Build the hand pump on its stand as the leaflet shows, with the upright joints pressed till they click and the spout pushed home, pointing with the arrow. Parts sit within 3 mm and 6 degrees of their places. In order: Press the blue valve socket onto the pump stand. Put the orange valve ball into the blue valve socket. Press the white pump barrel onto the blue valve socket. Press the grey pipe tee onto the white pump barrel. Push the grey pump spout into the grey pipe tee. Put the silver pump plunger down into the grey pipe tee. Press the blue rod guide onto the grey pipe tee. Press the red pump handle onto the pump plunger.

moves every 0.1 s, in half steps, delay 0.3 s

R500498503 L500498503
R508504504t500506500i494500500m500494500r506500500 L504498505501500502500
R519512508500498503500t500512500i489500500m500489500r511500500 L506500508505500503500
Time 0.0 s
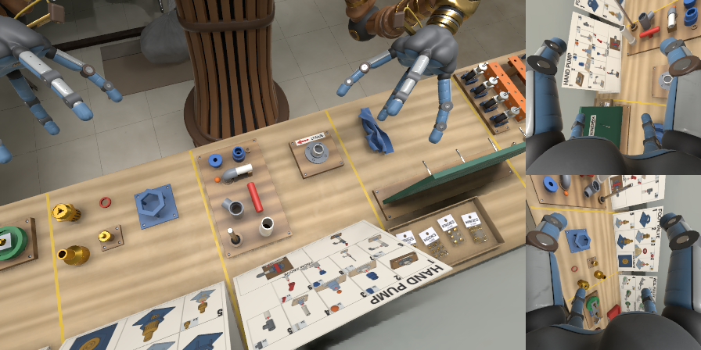C571 R410616314544567440447466422195t500390679i609500679m500609679r391500679e328642409 L573629332457555429416505554195t500610679i610500679m500390679r390500679e590672445

R532520510499494508500t500511500i489500500m500489500r511500500 L519500513511500507500
R543526511500488516500t500509500i489500500m500489500r511500500 L535502520513500510500
R550530511501482523500t500506500i489500500m500489500r511500500 L551504528517498514500
R553534511503478526500t500505500i489500500m500489500r511500500e492464447 L567506531520496518500
R554534512503476526500t500505500i489500500m500489500r511500500 L576506533519496520500
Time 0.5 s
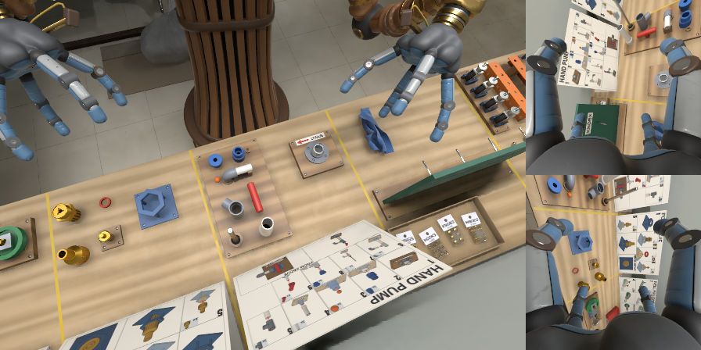C571 R414619315543568441450464421178t500401679i599500679m500599679r401500679e330643407 L574630333456557431416501554195t500610679i610500679m500390679r390500679e592671445

R553534514503476526500t500507500i489500500m500489500r511500500 L580506535521494522500e539472519
R554536515503476526500t500508500i489500500m500489500r511500500 L582506534519494520500e541470521
R554536515502476524500t500508500i489500500m500489500r511500500 L584506532519494520500
R552536516503476523500t500508500i489500500m500489500r511500500 L579506530518494519500
R554534515503474523500t500509500i489500500m500489500r511500500 L574506527517494517500
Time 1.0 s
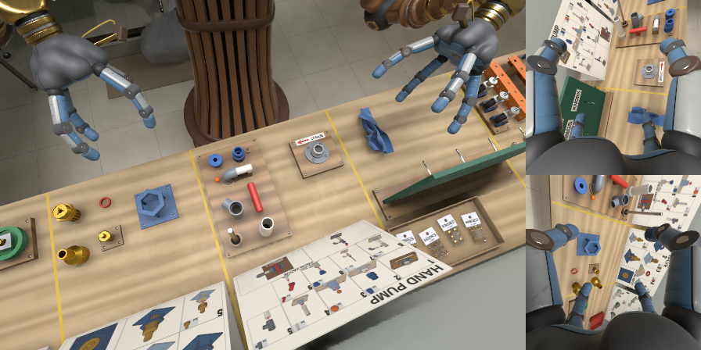C571 R430630319536580452479456412149t500412679i581500679m500581679r419500679e329636393 L594632343447560440416474548195t500610679i610500679m500390679r390500679e601665449

R553536514505474522500t500509500i488500500m500488500r512500500 L563506526516494516500
R553536514505472522500t500509500i488500500m500488500r512500500e531466431 L551504521513494513500
R550536513505472522500t500509500i488500500m500488500r512500500e535466430 L538502515509496508500
R550536513507472521500t500511500i487500500m500487500r513500500e542472432 L530500514507498505500
R553538514508472519500t500512500i487500500m500487500r513500500e545474435 L519500510505498503500
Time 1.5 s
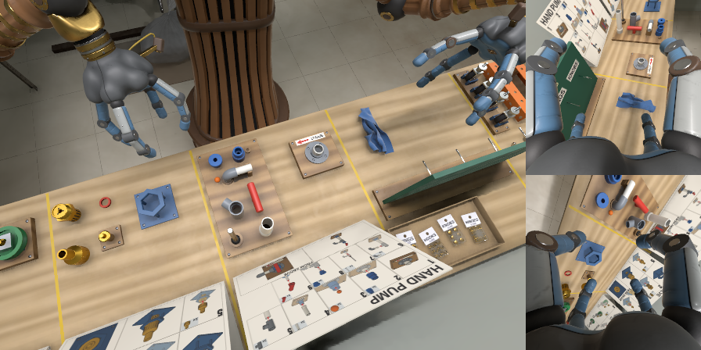C571 R445641323528588462511458410119t500426679i564500679m500564679r436500679e335628375 L615634350439559447421452538195t500610679i610500679m500390679r390500679e609658453

R553536514507472518500t500512500i487500500m500487500r513500500e541448433
R550538513508472516500t500513500i487500500m500487500r513500500e538440435
R549538512508470516500t500513499i487500499m500487499r513500499e550460441
R550538513510470515500t500513499i487500499m500487499r513500499e559482449
R551538512510470515500t500513500i494500500m500494500r506500500 L498498501
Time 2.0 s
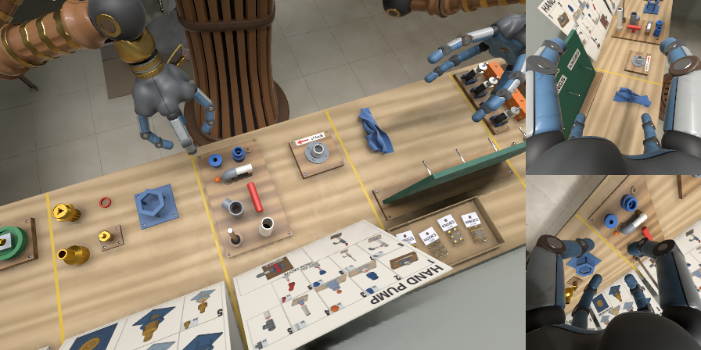C571 R459651326518595474542469415083t500443679i546500679m500546679r454500679e346617356 L621634352437559448422447534195t500610679i610500679m500390679r390500679e612655454

R550538513511470514500t500512500i495500500m500495500r505500500
R549538512510470512500t500512500
R549540512510470512500t500503498i491500497m500491497r509500497
R547542513512470511500t500511494i478500490m500478490r522500490
R543542511512472508500t500501499i498500499m500498499r502500499
